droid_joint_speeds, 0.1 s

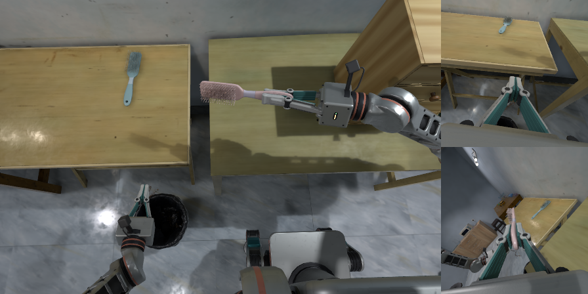R joints 82 9 -58 102 -132 50 27, 579 217 1074, 25 94 -21, 80 -33 -51, 10. L joints 30 118 -87 130 -60 -49 -13, 397 594 778, 86 2 -51, -4 -99 -11, 0. Torso joints 179. Camera 294 346 1649, 27 -1 -96, -3 -100 0

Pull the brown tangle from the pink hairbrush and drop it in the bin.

[-0.33, -0.19, 0.18, -0.08, -0.03, 0.10, 0.61, 1.00, -0.07, -0.54, -0.26, -0.44, 0.25, -0.16, 0.06, 1.00, 0.000]
